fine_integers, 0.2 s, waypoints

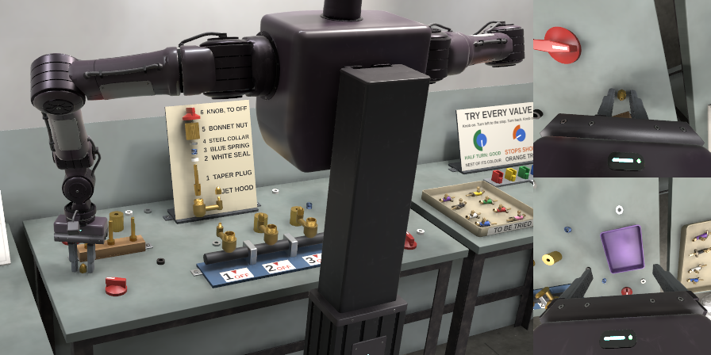R 395 -385 174, 0 0 -100, -10 -100 0, 110. L 359 438 14, 0 0 -100, 45 89 0, 26. Base. Camera -1121 741 896, 82 -42 -40, -43 -90 6
39517,-38468,17399,31353,-1535,-37,11000,35854,43787,1435,7339,30530,-44,2647,0,0,0

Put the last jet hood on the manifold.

39494,-38462,17410,31359,-1534,-35,11000,35845,43766,1382,7342,30535,-48,1110,20,15,0
